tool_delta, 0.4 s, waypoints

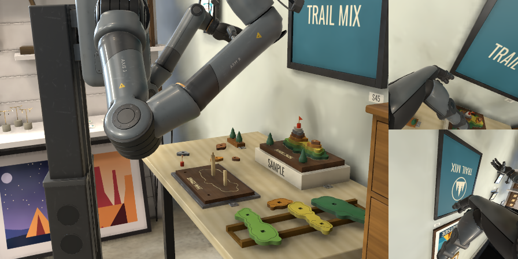R 258 -113 1055, 59 -80 12, 23 31 92, 96, tips 17 -13 122, 29 106 123, 6 107 125, -18 107 121. L 188 162 1671, 51 54 -67, -71 -17 -68, 96, tips 17 13 122, 29 -106 123, 6 -107 125, -18 -107 121. Base. Camera 566, -1 27 96, 100 3 0

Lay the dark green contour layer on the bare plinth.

R604533491535596624500t500500500m500500500r500500500 L500500500 B500500500
